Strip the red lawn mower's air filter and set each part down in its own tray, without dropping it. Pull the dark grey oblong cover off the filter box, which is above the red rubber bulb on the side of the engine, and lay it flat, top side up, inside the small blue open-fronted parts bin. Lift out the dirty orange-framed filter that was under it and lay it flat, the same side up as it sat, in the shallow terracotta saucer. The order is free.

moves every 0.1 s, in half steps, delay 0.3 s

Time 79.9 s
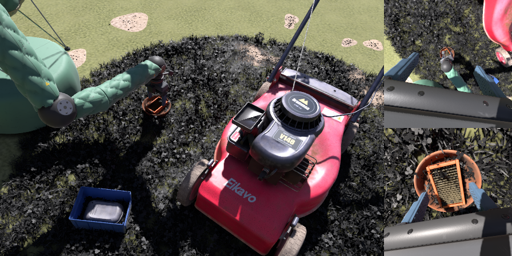C549 R474748513500600500582500442080e404671411 L527605533500600500517500401110e441563624

R498438501
R498456501
R500476500
hold
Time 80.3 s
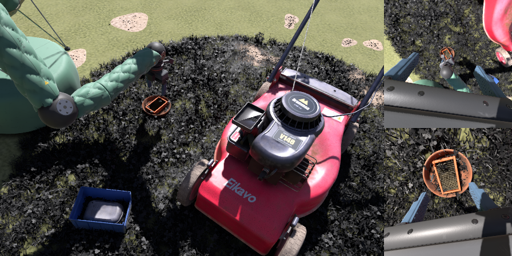C549 R474732513500600500582500442080e406667407 L527605533500600500517500401110e441563625

R500496500
hold
hold
hold
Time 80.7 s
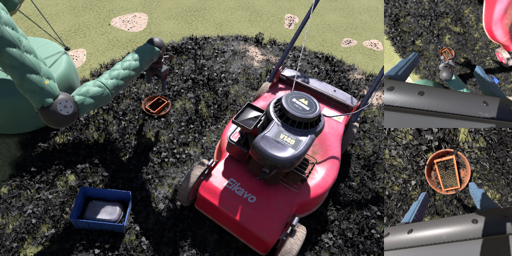C549 R474728513500600500582500442080e407666407 L527605533500600500517500401110e441563624

hold
hold
hold
hold
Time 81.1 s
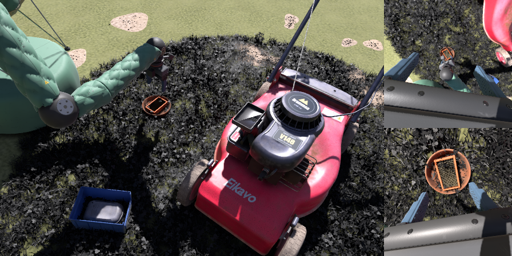C549 R474728513500600500582500442080e407666406 L527605533500600500517500401110e441563625

hold
hold
hold
hold
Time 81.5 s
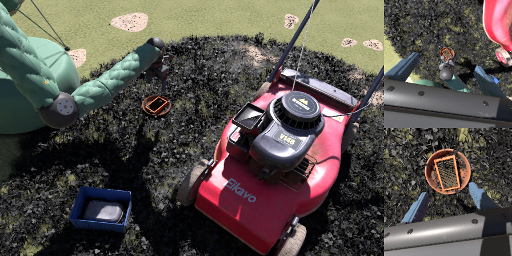C549 R474728513500600500582500442080e407666406 L527605533500600500517500401110e441563625

done
